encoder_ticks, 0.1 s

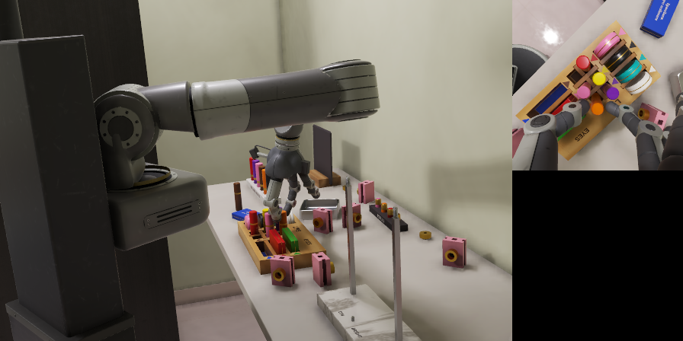R joints 41 86 79 108 117 -81 -105, 568 166 99, 1 20 -98, 97 23 6, 26, tips 0 -26 176, 30 124 158, 0 24 178, -30 123 158. Torso joints 824. Base. Camera -485 -940 593, 64 73 -24, 73 -67 -8
2520,3032,2951,3280,3384,1132,849,26,0,-26,176,30,124,158,0,24,178,-30,123,158,824,0,0,2048

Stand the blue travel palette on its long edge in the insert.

2520,3029,2952,3281,3387,1131,849,28,0,-30,176,30,124,158,0,28,178,-30,124,157,824,0,0,2048
